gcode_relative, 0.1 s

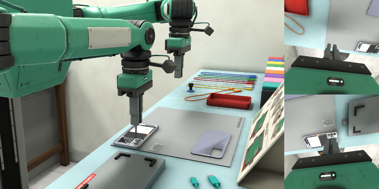R 503 -104 70, 1 0 -100, 2 -100 0, 8. L 521 198 132, -1 0 -100, -1 -100 0, 8. Base. Camera 807 -786 337, -38 89 -26, 92 39 0

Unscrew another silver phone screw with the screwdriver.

T1 G91 G1 X1.3 Y2.4 Z1.7 A0.2 B0.2 C-12.6 S0.0
T2 G91 G1 X0.0 Y0.0 Z0.0 A0.0 B0.0 C0.0 S9.2
